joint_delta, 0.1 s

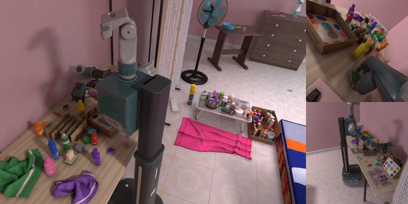R joints 49 25 -42 55 81 -96 -101, 561 -145 24, 0 0 -100, -45 89 0, 17, tips 15 24 124, 15 68 126, 7 45 65, -10 41 58, -22 41 52. Torso joints 700. Base. Camera -438 600 988, 40 -68 -61, -82 -56 9

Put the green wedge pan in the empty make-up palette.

R465550533604517504592485t500508498i501491498m500500499r500500500l500500499 B500500500
